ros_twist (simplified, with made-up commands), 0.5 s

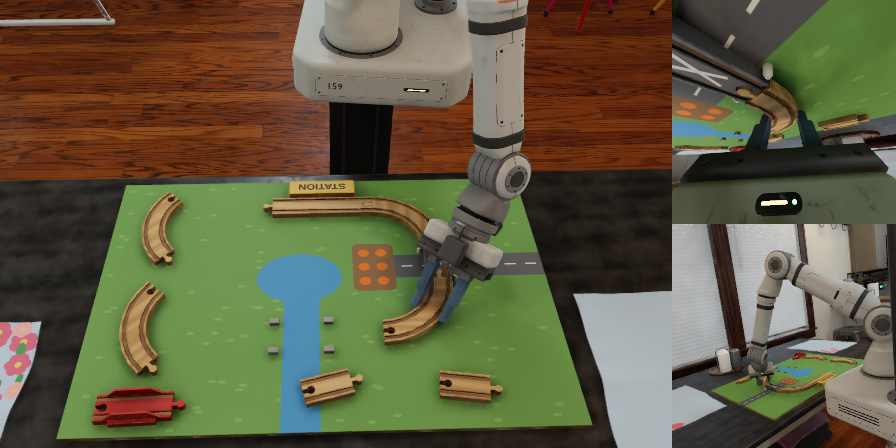R 625 142 29, 57 -36 -74, 54 84 0, 37. Camera 1204 45 828, -68 -6 -74, -8 100 0

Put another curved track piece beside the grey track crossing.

twist: {linear: {x: -0.001, y: 0.000, z: -0.004}, angular: {x: 0.00, y: 0.00, z: 0.00}}
gripper: {position: 0.052}
